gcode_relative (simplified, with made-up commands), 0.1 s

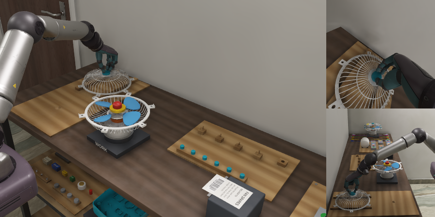R 744 286 93, 1 1 -100, 100 0 1, 15, tips 13 31 124, 24 61 126, 6 61 125, -10 40 66, -22 39 59. Base. Camera -213 -782 751, 68 52 -52, 63 -78 3

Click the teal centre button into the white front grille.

G91 G1 X0.0 Y0.0 Z0.0 A0.0 B0.0 C0.0 S11.0
M100 (index) 0.4 -1.5 -0.6
